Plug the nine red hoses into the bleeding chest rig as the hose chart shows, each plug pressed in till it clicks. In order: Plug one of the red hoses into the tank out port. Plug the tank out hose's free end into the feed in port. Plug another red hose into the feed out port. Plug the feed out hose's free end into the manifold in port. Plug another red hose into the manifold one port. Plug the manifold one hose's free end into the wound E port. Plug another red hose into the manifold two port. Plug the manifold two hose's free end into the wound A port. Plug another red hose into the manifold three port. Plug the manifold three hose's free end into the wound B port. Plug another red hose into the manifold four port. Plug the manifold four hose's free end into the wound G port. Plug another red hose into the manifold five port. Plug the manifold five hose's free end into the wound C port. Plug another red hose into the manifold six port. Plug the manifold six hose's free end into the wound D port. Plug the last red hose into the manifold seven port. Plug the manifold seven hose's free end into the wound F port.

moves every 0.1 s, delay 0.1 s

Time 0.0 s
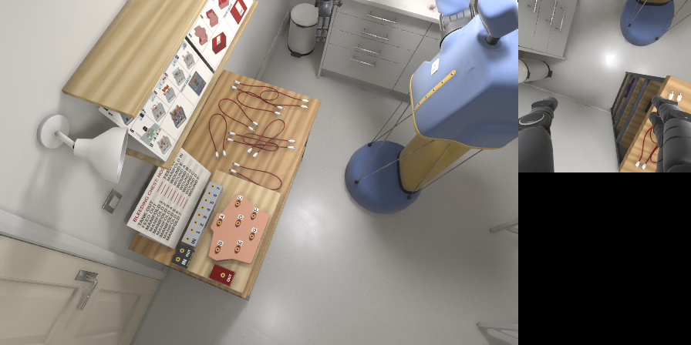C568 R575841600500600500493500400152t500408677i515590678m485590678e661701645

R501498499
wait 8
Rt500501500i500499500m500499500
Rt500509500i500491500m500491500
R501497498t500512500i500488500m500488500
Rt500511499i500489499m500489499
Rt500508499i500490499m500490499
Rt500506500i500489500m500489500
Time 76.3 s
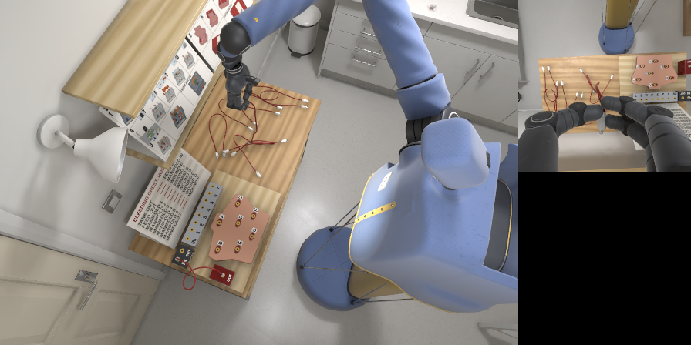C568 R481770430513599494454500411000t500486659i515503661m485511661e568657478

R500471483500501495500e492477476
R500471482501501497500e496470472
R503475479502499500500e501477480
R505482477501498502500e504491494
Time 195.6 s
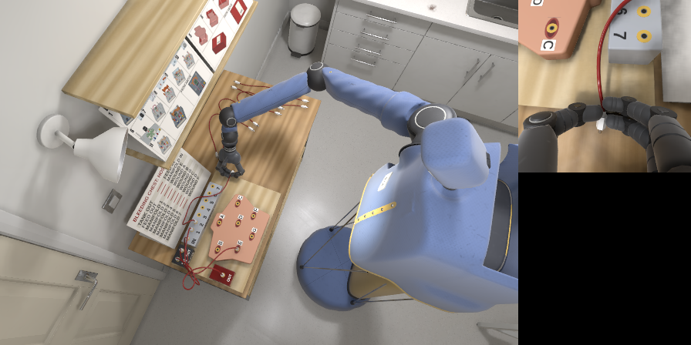C568 R457900408494592461406508534001t500486657i515506659m485512661e560795479

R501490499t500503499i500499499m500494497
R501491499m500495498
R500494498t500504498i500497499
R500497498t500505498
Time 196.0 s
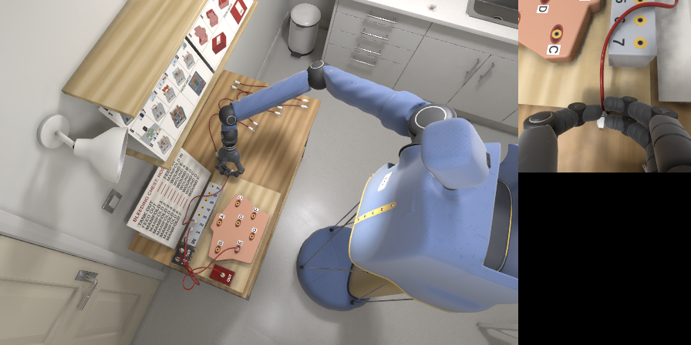C568 R457897409494592461406508534002t500485658i515508660m485511661e561794480

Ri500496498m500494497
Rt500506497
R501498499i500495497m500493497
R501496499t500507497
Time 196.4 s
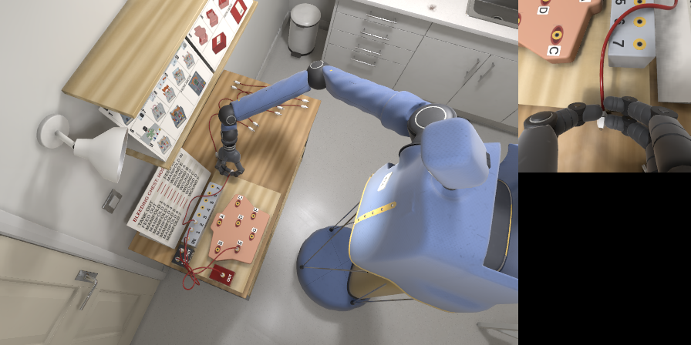C568 R457897408494592461406508534002t500485659i515508660m485511661e561794480

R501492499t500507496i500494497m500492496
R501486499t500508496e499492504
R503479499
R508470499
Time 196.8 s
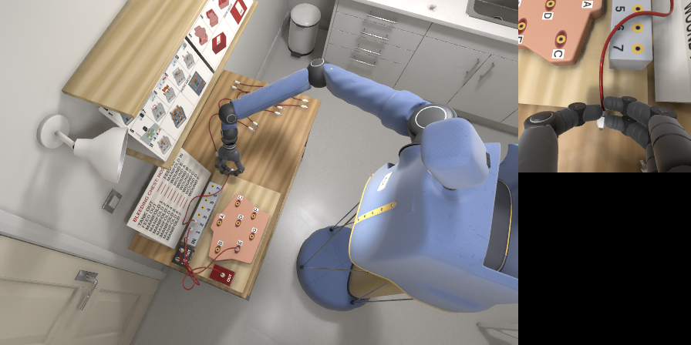C568 R457892409494592461406508534001t500485659i515507661m485511661e561792481

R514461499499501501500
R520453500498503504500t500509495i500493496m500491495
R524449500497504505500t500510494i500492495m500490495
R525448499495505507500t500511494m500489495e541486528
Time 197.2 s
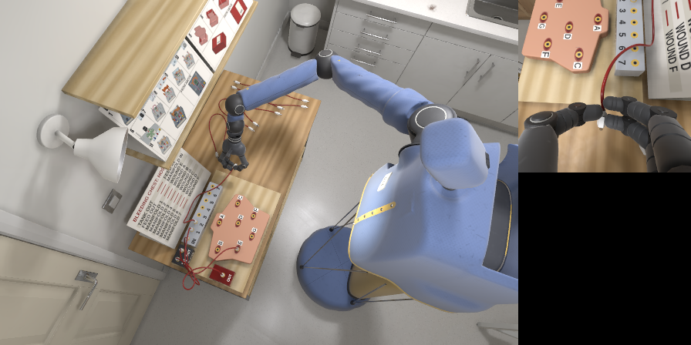C568 R463877409490591461407505537001t500486659i515507661m485511661e568787489

R524448496493505508500t500511493m500489494e546487527
R526449491490505508500t500512493i500491495m500488494e548492523
R526452483489504507500i500491494e546494519
R526457474488503506500t500513492i500491494m500487493e540498514
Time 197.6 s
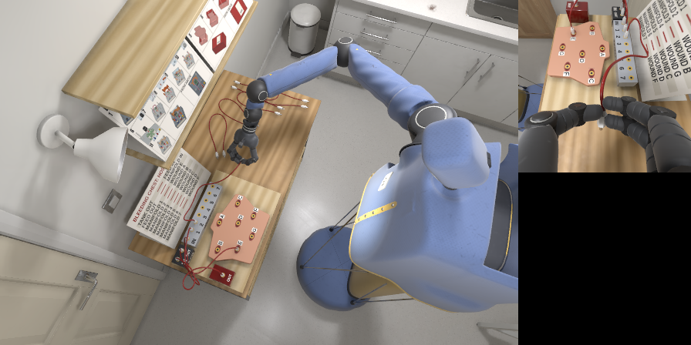C568 R473855407476586454410498544000t500486659i515506660m485511661e587781500

R525463465487502505500e532501509
R524471457487501503500
R522478451488501501500
R520485447488502501500
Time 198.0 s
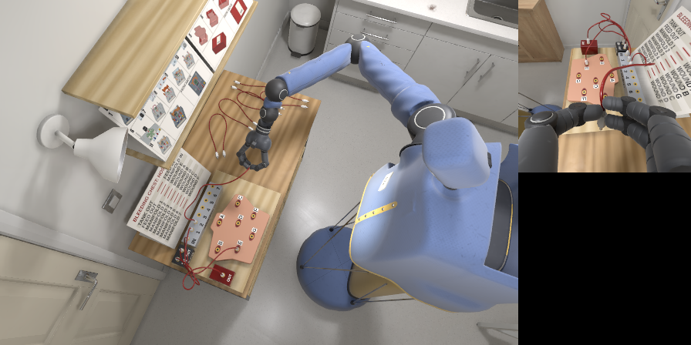C568 R485837391468574441412500548000t500486659i515506660m485511661e600781504

R516491445487502503500
R508498445485503507500
R498506448485505510500e520540484
R485516455485507511500e518546478
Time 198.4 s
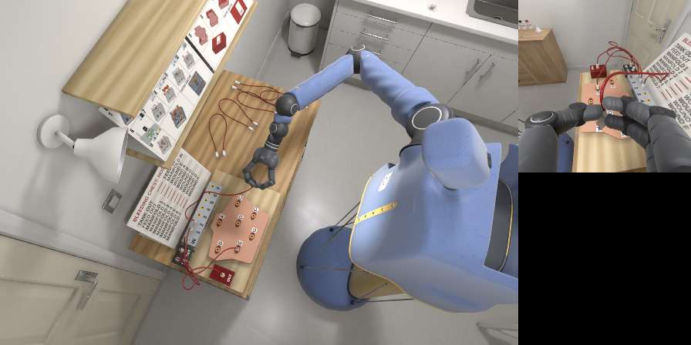C568 R490835367461559430414504551000t500486659i515506660m485511661e603792500

R472524462486508511500e514551472
R463530473489509511500e511550469
R459532481491511511500e508547467
R458534486493513509500
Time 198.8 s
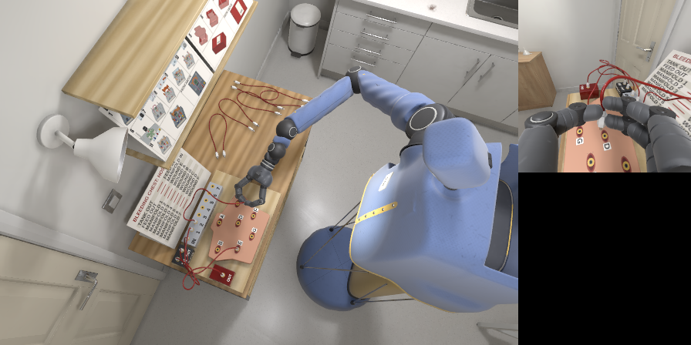C568 R476845353445539426420501560000t500486659i515506660m485511661e606812489

R458536488495513508500
R459537489496513508500
R460540489496512507500
R465543490496509505500e494531462
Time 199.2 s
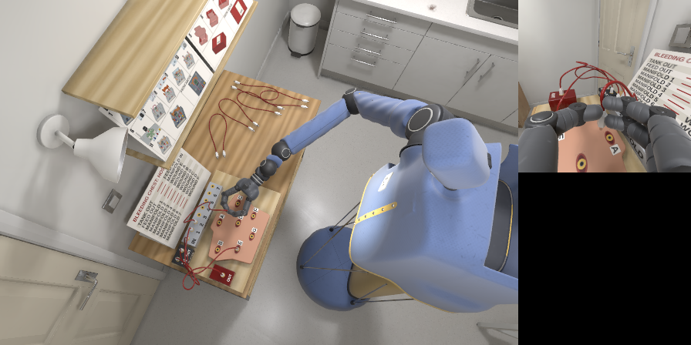C568 R458860348430527434431499573000t500486659i515506660m485511661e606831473

R470546491497506504500e490524467
R481541493
R491533495
R497522497
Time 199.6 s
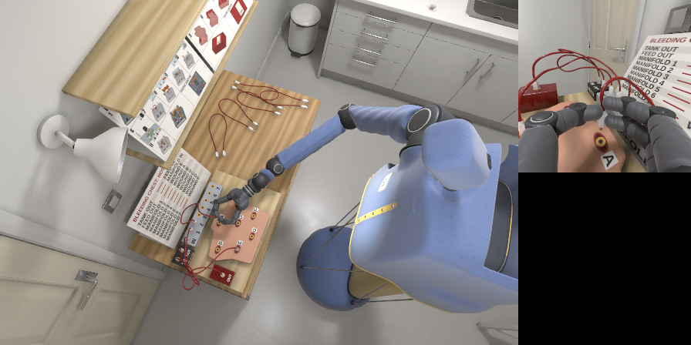C568 R446878345425521438436499577000t500486659i515506660m485511661e602841459

R500512497
hold
R500501499
hold
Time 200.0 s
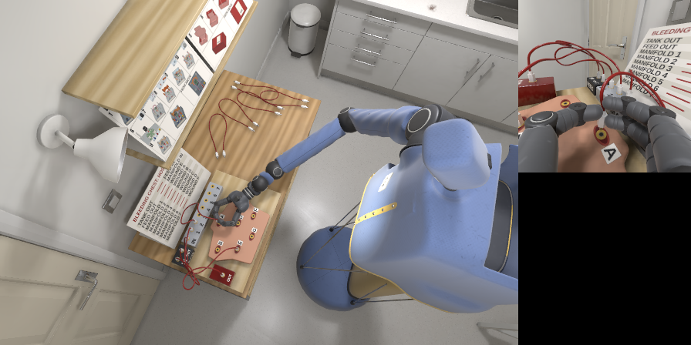C568 R446883345424521438437499577000t500486659i515506660m485511661e602844456

hold
hold
R502499501
R504500502
R504501502
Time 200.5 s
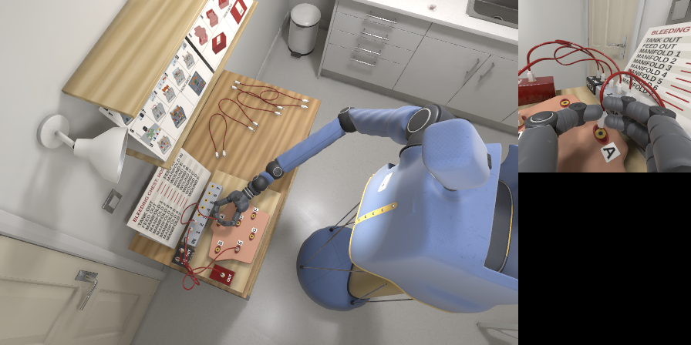C568 R446883346424521438437499577000t500486659i515506660m485511661e603844456

R503501502
R501501500
R500502498
R499502496
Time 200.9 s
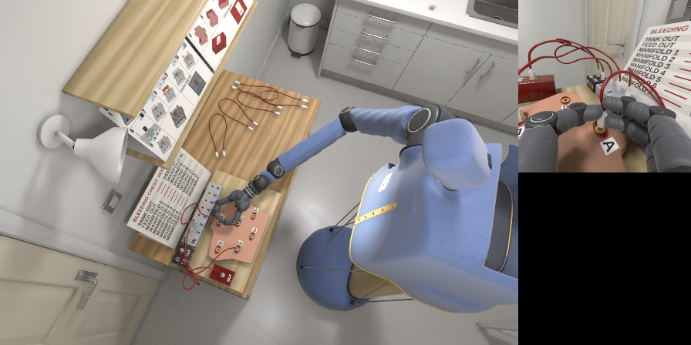C568 R447884346424521438437499577000t500486659i515506660m485511661e604844456

R498503497
R498503497
R498502497
R499502497
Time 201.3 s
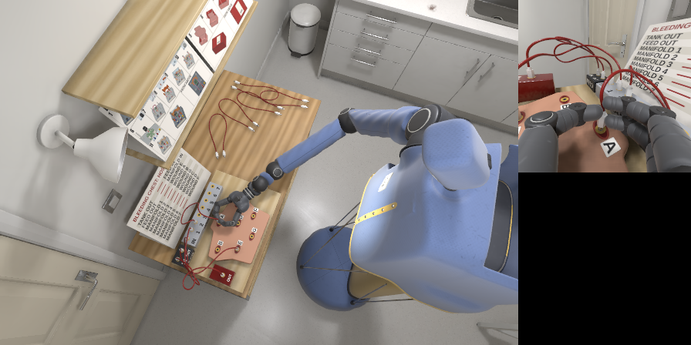C568 R446885346424521438437499577000t500486659i515506660m485511661e603844455

R499503497
R501499499
hold
hold
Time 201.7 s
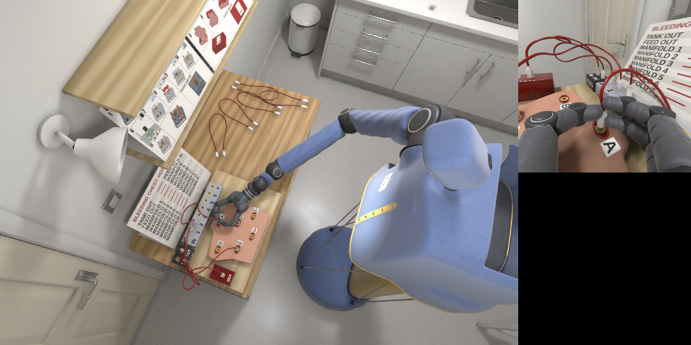C568 R446886345424521438437499577000t500486659i515506660m485511661e603845455

hold
hold
hold
R501500499
R502503498
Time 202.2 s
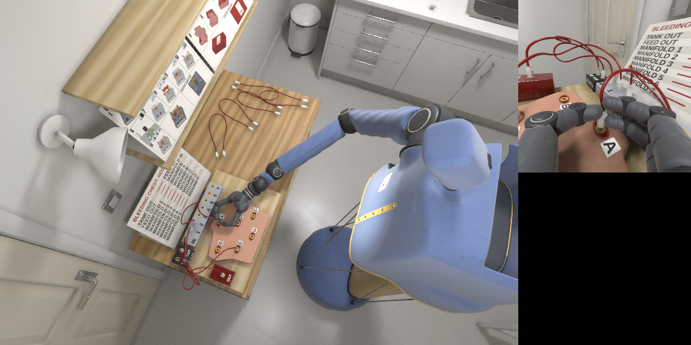C568 R446886345424521438437499577000t500486659i515506661m485511661e603845455

R502506497
R502508498
R502508498500500501500
R502508498
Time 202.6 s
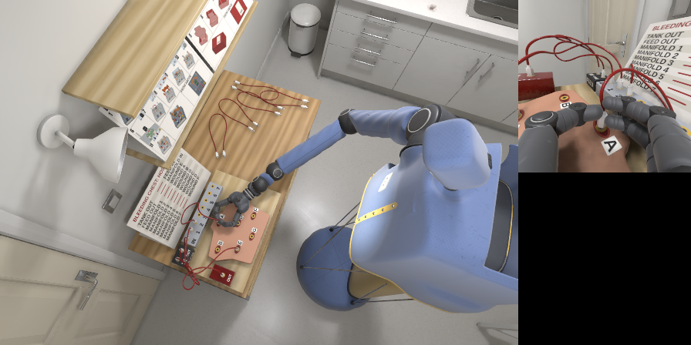C568 R446887345424521438437498577000t500486659i515506661m485511661e603845454

R502509498499500500500
R502510499499500500500
R502511499
R502508499499500501500
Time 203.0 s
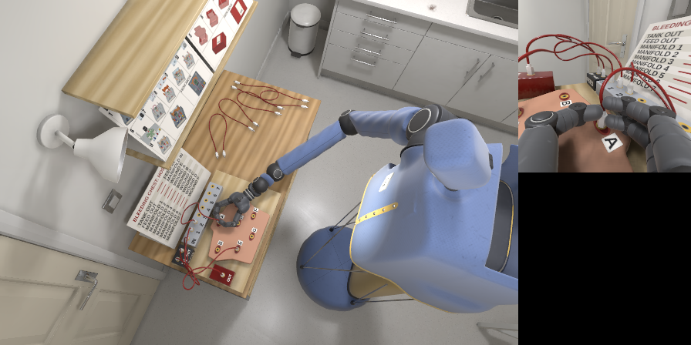C568 R446888345424519438437498577000t500486659i515506660m485511661e604846453

R502510499499500501500
R502510499499500501500
R502511499499500501500
hold
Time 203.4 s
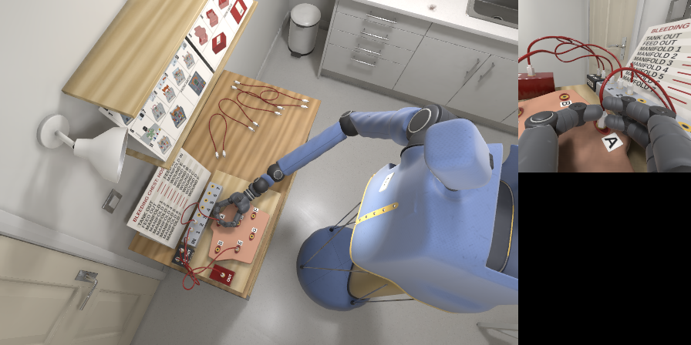C568 R447888345423516438437498577000t500486659i515506660m485511661e604846452

R502511499500500500500
hold
hold
R501499499500500500500t500511493i500493495m500488494
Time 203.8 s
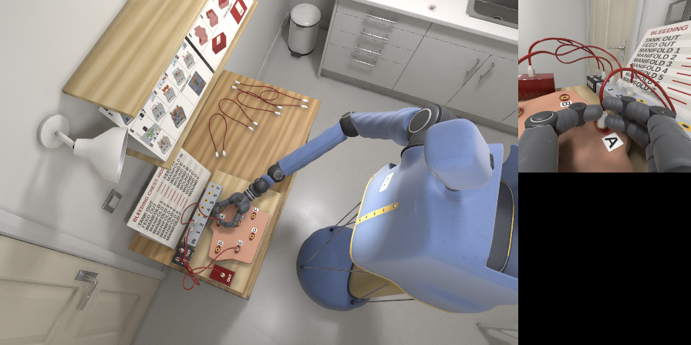C568 R447888345423514437437498577000t500486659i515506660m485512661e605847452

R502499499t500503496i500502497m500497496
R502500498t500493500i500513499m500507498
Rt500489500i500516500m500512500
Rt500489501i500514500m500512501
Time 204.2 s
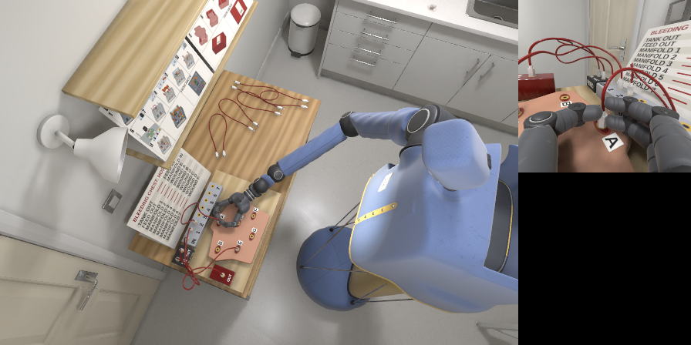C568 R447888345423515437437498577004t500485658i515511659m485513659e605847452

Rt500492501i500508501m500507501
R503499502t500498500i500503500m500502500
R507498505
R516497512t500501500
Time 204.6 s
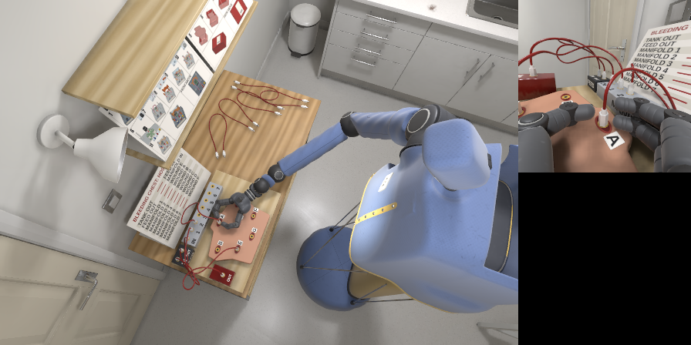C568 R448888346423514437437498577027t500474659i515524660m485524660e606847452

R526495519t500501500
R537493528e534486528
R544489533e540480533
R545483534500500501500e542476535
